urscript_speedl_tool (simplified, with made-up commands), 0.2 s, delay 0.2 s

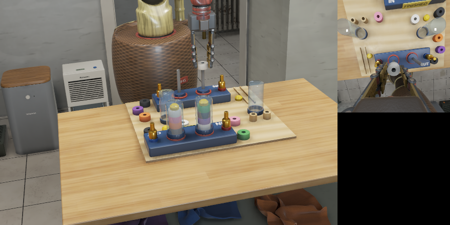R 89 603 1653, -1 100 -1, -99 -1 -14, 38. Base. Camera 769, -2 44 90, 100 6 0

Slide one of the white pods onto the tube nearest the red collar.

speedl(in_tool([0.004, -0.003, 0.137, 0.00, 0.00, 0.00]), a=5)
rq_move(186)
set_base([0.000, 0.000, 0.00])
